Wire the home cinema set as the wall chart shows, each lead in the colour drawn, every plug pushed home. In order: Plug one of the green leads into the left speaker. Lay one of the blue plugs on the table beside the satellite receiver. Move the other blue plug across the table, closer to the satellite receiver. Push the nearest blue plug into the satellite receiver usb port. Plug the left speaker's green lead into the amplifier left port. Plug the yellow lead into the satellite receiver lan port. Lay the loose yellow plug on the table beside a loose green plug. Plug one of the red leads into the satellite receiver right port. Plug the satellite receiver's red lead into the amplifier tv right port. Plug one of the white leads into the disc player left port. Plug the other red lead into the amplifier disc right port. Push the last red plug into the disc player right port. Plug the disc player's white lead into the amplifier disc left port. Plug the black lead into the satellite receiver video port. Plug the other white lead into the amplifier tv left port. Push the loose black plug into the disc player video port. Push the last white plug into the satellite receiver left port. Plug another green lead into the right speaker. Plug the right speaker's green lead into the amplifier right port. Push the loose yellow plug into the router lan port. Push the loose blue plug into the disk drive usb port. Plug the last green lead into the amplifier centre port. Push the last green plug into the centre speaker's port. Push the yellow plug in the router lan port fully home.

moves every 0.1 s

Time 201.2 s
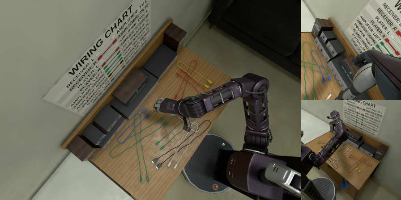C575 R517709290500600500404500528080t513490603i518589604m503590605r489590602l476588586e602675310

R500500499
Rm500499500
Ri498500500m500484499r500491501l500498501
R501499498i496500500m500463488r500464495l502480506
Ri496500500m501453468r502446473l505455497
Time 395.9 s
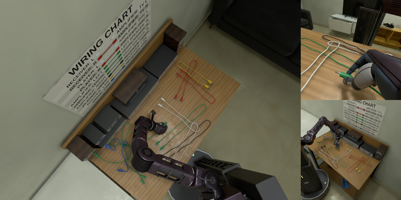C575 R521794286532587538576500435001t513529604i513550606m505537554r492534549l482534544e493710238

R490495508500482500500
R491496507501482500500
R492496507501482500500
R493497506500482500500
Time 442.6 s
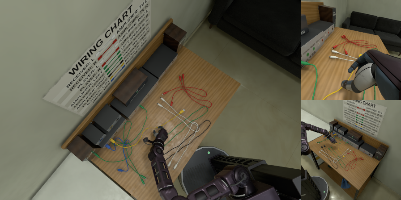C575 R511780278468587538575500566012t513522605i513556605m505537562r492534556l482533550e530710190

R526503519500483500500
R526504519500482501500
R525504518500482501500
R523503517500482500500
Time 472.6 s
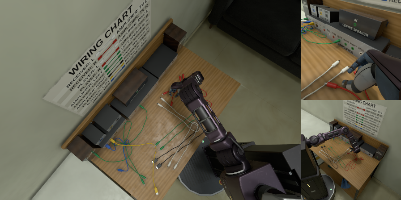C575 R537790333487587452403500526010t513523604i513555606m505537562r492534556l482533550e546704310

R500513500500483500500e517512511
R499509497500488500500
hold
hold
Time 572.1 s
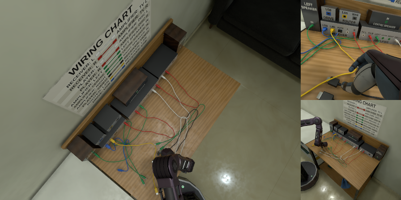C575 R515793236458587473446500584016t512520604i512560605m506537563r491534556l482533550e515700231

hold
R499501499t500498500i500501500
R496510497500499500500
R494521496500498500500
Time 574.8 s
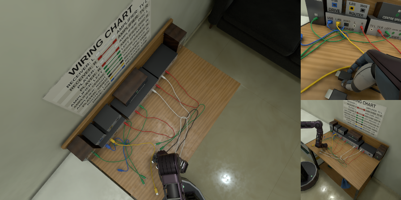C575 R508806233458586472444500583010t513523605i513553607m506537563r491534556l482533550e520708233

Rt500508498i501490497m500500498r500500499l500500499
Rt501513496i502486495m500500497r500500497l501500498
hold
R503501501t500514496i502486495m500500497l501500498
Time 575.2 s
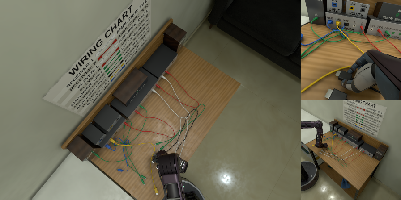C575 R508806233458586472444500583008t513523604i513552606m506537560r491534553l482533549e520708233

R507500503r500500498l501500498
R511499505m500500497r500500498
R511498506t500512497i502487496r500500498l500500498
R509495506t500509498i501491497m500500497r500500498l500500498
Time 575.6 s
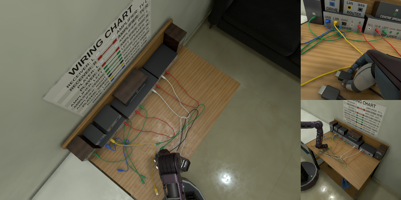C575 R512806235458587472444500583008t513523605i513552606m506537557r492534551l483533546e520709233

R508491504t500506498i501493498r500500498
R505486503t500507498r500501498l500501499
R502482501r500501499
R500486500m500500501
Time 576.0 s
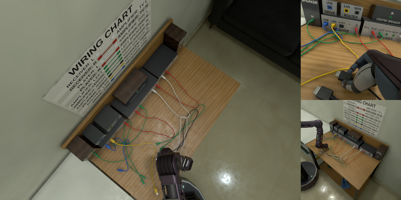C575 R514800237459587472444500583009t513523604i513552606m506537555r492535549l482534545e518705232

R500494499
hold
hold
hold
hold
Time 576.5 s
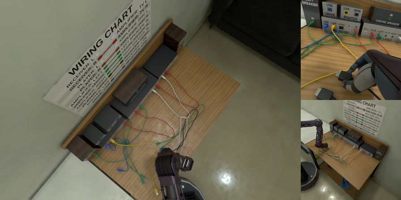C575 R514799237459587472444500583009t513523604i513552606m506537556r492535549l482534545e517704232

hold
R500490499500502500500t501508498r500500501l500500501
R499478499500505500500t501509498i501492498
R496468500501509500500m500500499r500501500e490472493
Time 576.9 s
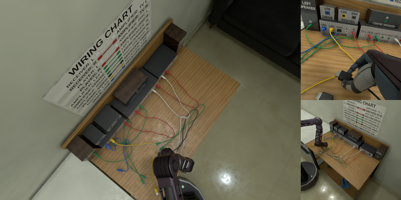C575 R514793237457587474448500586009t513523604i513552606m506537556r492535550l482534545e515701231

R492463501500514500500l500500499e488464489
R483466506500517500500t501509498i502490497r500500499e487462486
R474475510500518500500t501511498i502489497m500500499r500500498e485466484
R468485512500518500500t501512497i502487496m500500498l500501499e483474484
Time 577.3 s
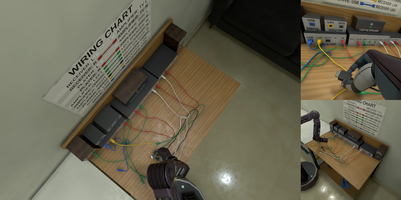C575 R506780241452587486472500596009t513523605i513552606m506537555r492535548l482534544e509685226

R465492513500519500500t501514496i502486495
R465496513500519500500t501515496i502485495m500501499l500501499
R467497512500519500500t502517495i503483494r499501499
R468498512501519500500
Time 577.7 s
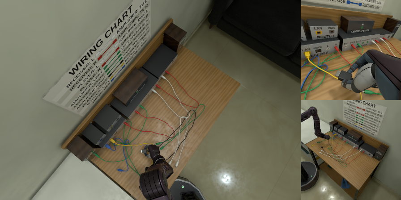C575 R491779247450587500500500600009t513524605i513552606m506538553r491536547l481535543e503678220

R468499512501518500500m500500499
R467502512500519500500e480501489
R467505512500519500500e477506488
R468510512500519500500e471513486
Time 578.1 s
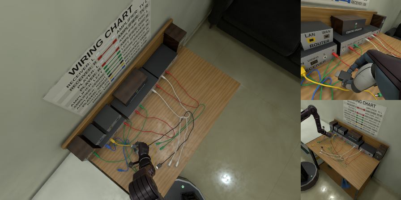C575 R477780253452587514527500596008t513523605i514552606m506538552r491536547l481535543e494678214

R468514512501519500500e466519484
R468519512501519500500e461528480
R469523513500519500500e449537464
R471524514500517500500e445548450
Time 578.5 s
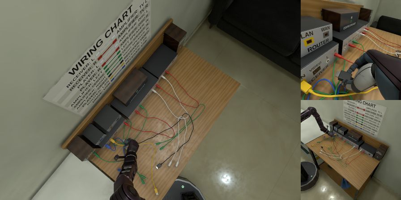C575 R463790260458587527553500585008t513524605i514552606m506538552r491536547l481535543e476689204

R471523515501516500500e449565441
R475519513500510500500
R478515511
R488507507
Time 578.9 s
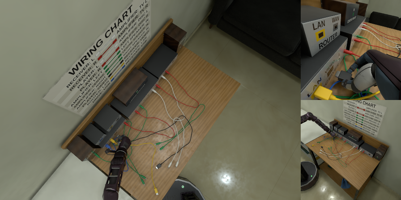C575 R453798266461587531562500578008t513524605i514552606m506538552r491536547l481535543e461715183

R496502502
R501499500t503514496i502485495
Rt502510498i501490497
Rt502508498i500492497m500500501
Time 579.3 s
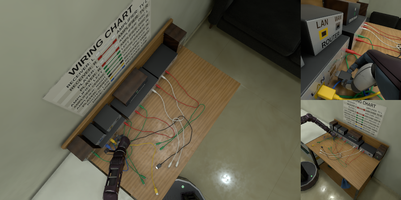C575 R452798266461587531562500578009t514523605i514552606m506538552r491536547l481535543e460720180

R501498503501502501500r500500501
R500498506500505501500m499500502r500499501l501499501e501528488
R498499504e502529488
R497499501t501510497i502490497
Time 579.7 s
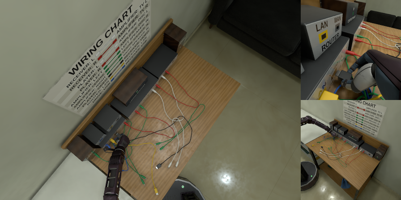C575 R451798268462586533566501575009t514523605i513552606m505538554r491535548l482534544e461728176

R498499501501501500500t500508498i501491498
R498499502501503500500
R497499502500504500500
R496499501500504500500
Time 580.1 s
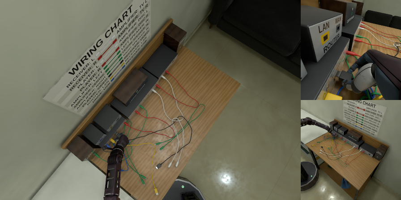C575 R451798269464587534569500572009t512524604i513553606m505538554r491535548l482534544e462733175

Rt503509498i502489497
Rt503511498i502487496
Rt504512497i502486495m500500499r500501499l500501499
Rt504514496i503484494
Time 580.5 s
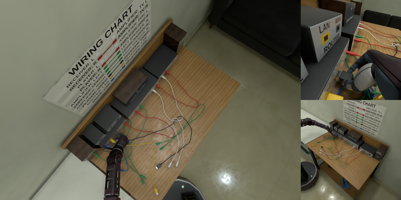C575 R450798269464587535570500571008t512524605i513552606m505538554r491536548l482535543e462735175

Rt504515495i503483494
Rt504516495
R500499500500499501500t504515496i503484495
R503499498500497501500t504514496
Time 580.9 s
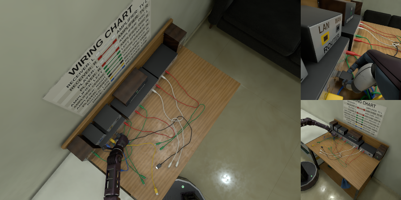C575 R451798269463586535569501572008t513524604i514552606m505538553r491536547l482535543e462734175

R504499497501496500500i502485495m500500499
R505499496501496500500
R505499496t502511497i501487495r500500499
R504499498t501510497i502489496
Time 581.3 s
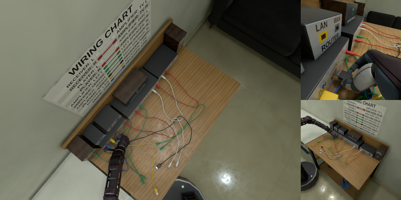C575 R452798267462586534566500575009t515523604i513552606m505538552r491536547l482535543e460729176

Rt500509498i501490497
Rt500507498i501493498m500500501r500500501
R501499499m500500502r500499502l501499501
Rt500507499m500499503l501499502
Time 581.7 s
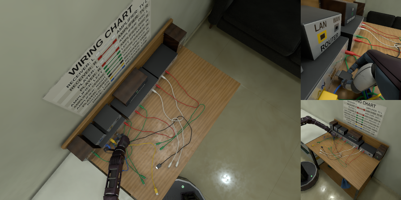C575 R452798268462586534566500575009t515523604i513552606m505538554r491535548l482535544e461729176

Rr500499502
R502499498
R503499498
hold
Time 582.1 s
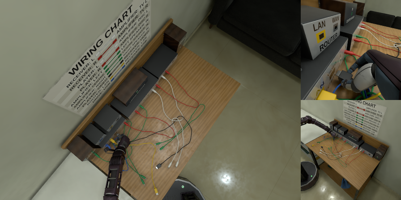C575 R453798267462586534566500575009t514523605i513552606m505537555r491535550l482534545e460728176

hold
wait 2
R499499500499497500500
R499499501499494499500
R502499503500493498500e504471526
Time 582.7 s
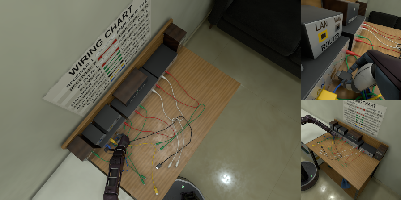C575 R452798268461587531563500578009t514523605i513552606m505537555r491535550l482534545e460724179

R499499501500493498500
R495499499500495500500t500509498i501491498
R496499500t500510497i502490497r500500499
R499498502500501500500t500507498i501492498e496521486
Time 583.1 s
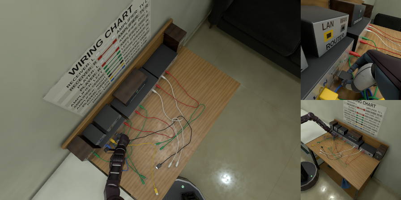C575 R451798268460587529557499582009t514523605i513552606m505537555r491535550l482534545e463715187

R497499501500503500500e494535473
R495499499500503501500t501508498e497533479
R495499500500503501500t501509498i501491497e501526485
R497500500500502500500t502510498i502489497m500501499r500501499l500500499e501516494
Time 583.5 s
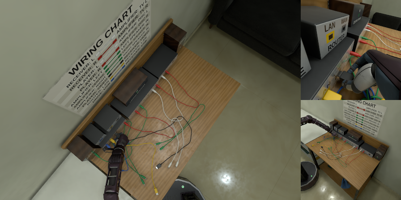C575 R449798269461587530561500580009t512523604i513552606m505537555r492535549l482534545e461728178

R499500500t503512497i502488496l500501499e501506498
Rt503513497i502487496m500501498l500501499e501503499
Rt504514496i502486495r500501499l500501499
hold
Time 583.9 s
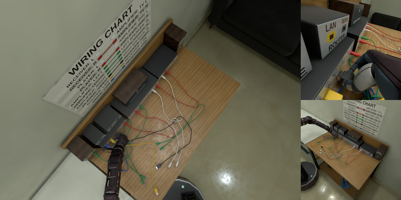C575 R449798269462587530561500579008t512523604i513551606m505538553r492536548l482535544e461729177

Rr500500499
R500499499
R503499498500498500500
R504500497500496501500e499484508
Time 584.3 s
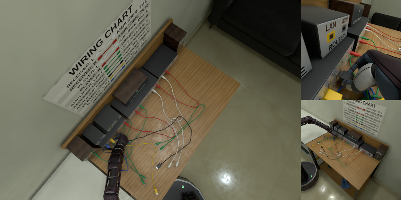C575 R450798268461587530560500580009t513523604i513552606m505538553r492536547l482535543e461727178

R506500496500496501500e499485508
R507499496e500488505
R505498497500499499500e500495503
Rt501510498i501490497
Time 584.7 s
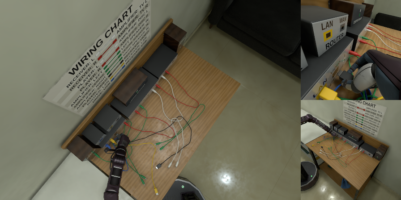C575 R451798267460587528557500582009t514523604i513552606m505538553r492536547l482535543e461723180

Rt501507499i501493499
Ri501493498m500499501r500500501l500499501
Rm500499502r500499502
Rl501499502
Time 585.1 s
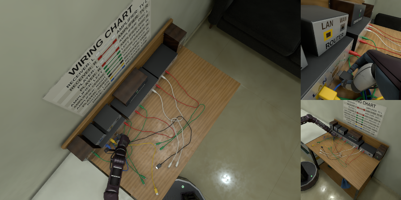C575 R451798267460587528557500582009t514522605i513552606m505537554r492536548l481535544e461723180

hold
hold
hold
R504500501501498500500
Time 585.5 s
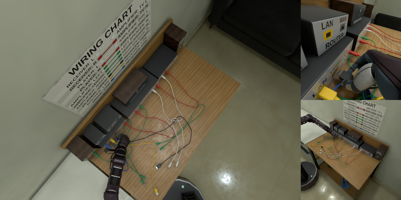C575 R451798268460587528557500582009t514522605i513552606m505537555r492535549l482534545e461723180

R503500501501494501500e503538481
R499499500501491502500
R497499499502491503500t500508498m500500501
R499499500501494502500
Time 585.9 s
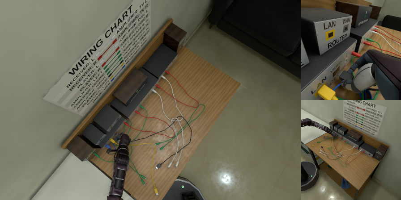C575 R451798268455586525547499588009t514523605i513552606m505537555r492535549l482534545e462737173

hold
hold
R501499499501500500500
hold
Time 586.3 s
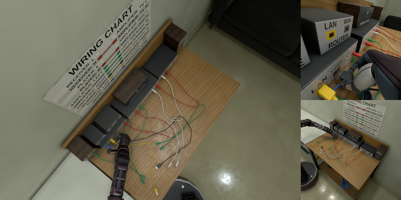C575 R451798268454585524546499589009t513523605i513552606m505537556r492535549l482534545e463738173

hold
hold
R499499500e501502502
R498499501e502504502
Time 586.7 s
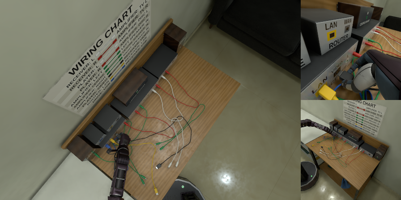C575 R451798268454586525546499589009t513523605i513552606m505537556r492535549l482534545e463739173

R498499501e502504502
R497499501e502504502
R497499502e502504502
R498499501e502504502
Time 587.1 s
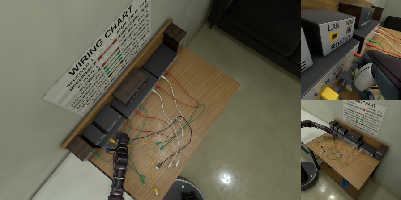C575 R450798269454586525546499589009t512523605i513552606m505537556r492535549l482534545e464740173

R498500500t503508498i501492498e502503502
Rt504509498i502491498e501501502
Rt504510498i502489497m500501499l500500499
R499499499t502511497i502487496m500501498r500501499
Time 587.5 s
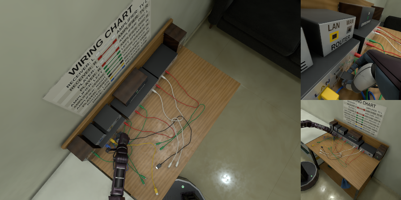C575 R450798269454586525546499589008t513524604i513553606m505537555r492535549l482534545e464741173

Rt502514496i502484494r500501498
R496499498t503518494i503480492l500501499
R494500497m500500499e501503499
Rl500501499e502506498
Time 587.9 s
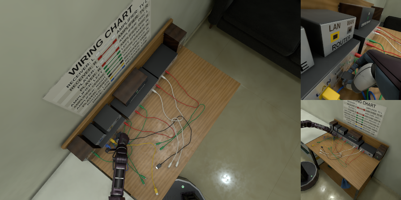C575 R449798269455586525546499589008t513525604i513553606m505538554r492536548l482535543e464742173

Rm500500499
Re502504500
hold
hold
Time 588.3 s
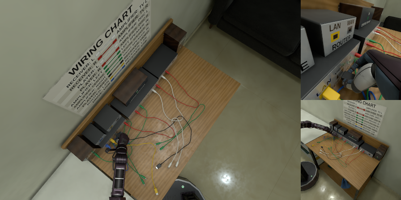C575 R449798269455586525546499589007t513525604i513553606m505538553r492536547l482535543e465743172

hold
R494501497t504520493i505475489
R491501496t504521493i505474489
hold
hold
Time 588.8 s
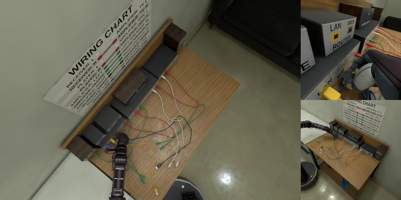C575 R449798269455586525547498588007t512527604i512554606m505538553r492536547l482535543e465743172

hold
R496500499499501501500
R499500500499503501500t504518493i505474489
R500500500500506500500
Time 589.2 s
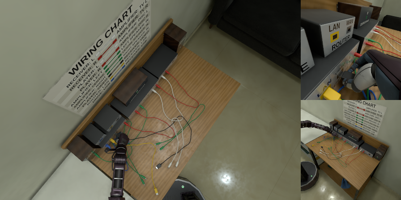C575 R449798269456586526550499587007t512526604i513554606m505538553r492536547l482535543e464742172

R499500499500508500500t504517494i504476490
R498500499500508501500
R497499499500507501500e496488505
R496499499500504501500t505518494
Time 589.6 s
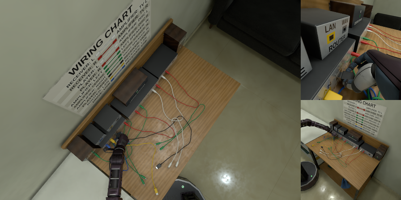C575 R449798269458586531559500581007t512526604i517553606m505538553r492536547l482535543e463738173

Rt506518494
R497499499500500500500
hold
Rt507518494
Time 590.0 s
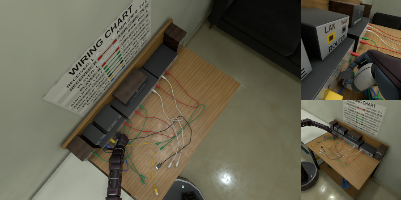C575 R449798269459586531560500580007t512526604i518553606m505538553r492536547l482535543e462737174

hold
Rt508517494i499478491
R498500499t508516495
R499500498i499479492
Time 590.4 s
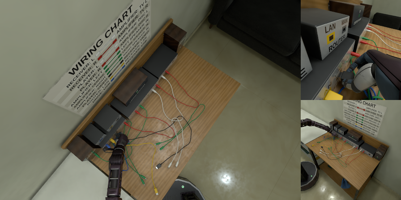C575 R449798269459586531560500580008t514525604i515552606m505538553r492536547l482535543e462737174

Rt508516495i501481493
R500499499t505517495i502483494
Rt503516495
Ri502484494
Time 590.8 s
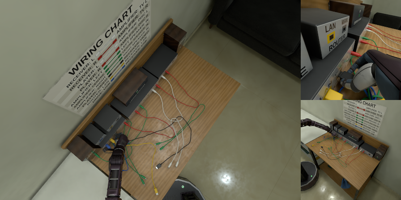C575 R449798269459586531559500580008t516524605i513552606m505538553r492536547l482535543e462737173

hold
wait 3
Rt502516495
Rt501518494i503482493
R499499500t501519494
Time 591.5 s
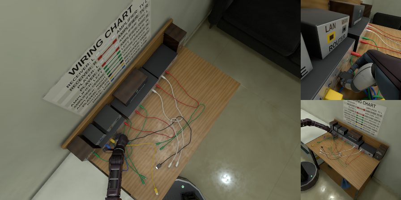C575 R449798269459586531559500580008t516524605i513552606m505538553r492536547l482535543e462737173

R498499501
Ri503481493
hold
hold
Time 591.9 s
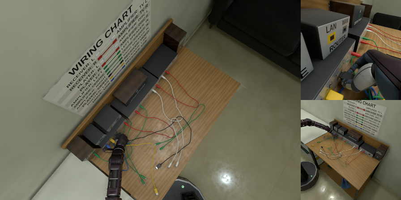C575 R449798269459586531559500580008t514524605i513552606m505538553r492536547l482535543e462737174

R498500500t504521493i504478491
R496500500t504522492i505477490
hold
R497500500t504522492i504476490
